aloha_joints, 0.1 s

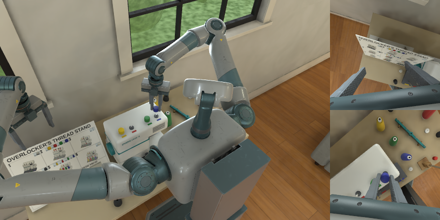R joints 118 24 -98 127 -68 79 -36, 417 -52 315, 0 -1 -100, -72 -69 0, 28. L joints 145 69 -125 106 -69 101 -122, 482 480 398, 0 0 -100, 41 -91 0, 128. Torso joints 671. Base. Camera -308 422 1204, 56 -41 -72, -57 -82 3
[2.529, 1.212, -2.185, 1.852, -1.204, 1.771, -2.136, 1.00, 2.051, 0.423, -1.708, 2.208, -1.181, 1.377, -0.622, 0.22, 0.671, 0.000, 0.000, 0.000]

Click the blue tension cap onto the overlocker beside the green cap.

[2.529, 1.212, -2.185, 1.853, -1.204, 1.771, -2.136, 1.00, 2.050, 0.419, -1.706, 2.216, -1.179, 1.374, -0.614, 0.00, 0.671, 0.000, 0.000, 0.000]
